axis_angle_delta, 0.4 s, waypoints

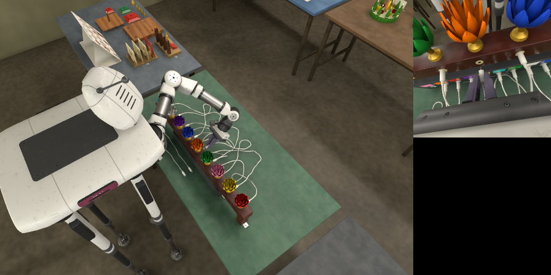R 553 -13 933, -70 2 -72, 3 100 0, 10. Base. Camera 63 -723 2248, 32 47 -82, 81 -58 -2

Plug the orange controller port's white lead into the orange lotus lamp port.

position: -1.3 0.0 0.0; rotation: 0.00 0.05 1.00 0.5; gripper: 0.0
